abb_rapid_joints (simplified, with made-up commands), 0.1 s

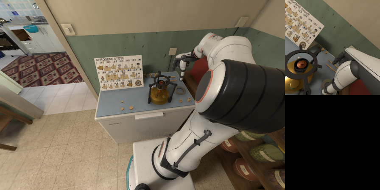R joints 32 1 105 15 57 -68, 570 -203 256, -1 0 -100, 99 11 -1, 69, tips 22 4 180, 22 127 181, 9 61 101, -14 57 90, -30 56 81. Torso joints 495. Base. Head -8 50. Camera 17 145 708, 64 -9 -77, -14 -99 0
MoveAbsJ [32.2,0.7,104.6,14.7,56.6,-68.1], v10, fine, tool0;
g_MoveTo 69.1;
Set_thumb [22.0,3.8,179.8];
Set_index [21.7,127.0,181.1];
Set_middle [8.8,61.3,101.0];
Set_ring [-13.7,57.1,90.0];
Set_little [-30.1,56.4,80.8];
Set_torso [495.5];
Set_base [0.0,0.0,0.0];
Set_head [-8.1,50.0];

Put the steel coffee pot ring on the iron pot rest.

MoveAbsJ [35.2,6.1,102.4,19.9,60.6,-84.5], v300, fine, tool0;
g_MoveTo 65.3;
Set_thumb [21.8,6.6,179.7];
Set_index [21.7,125.5,181.3];
Set_middle [8.8,61.3,96.0];
Set_ring [-13.7,57.1,86.0];
Set_little [-29.1,57.2,77.9];
Set_base [0.1,0.0,0.0];
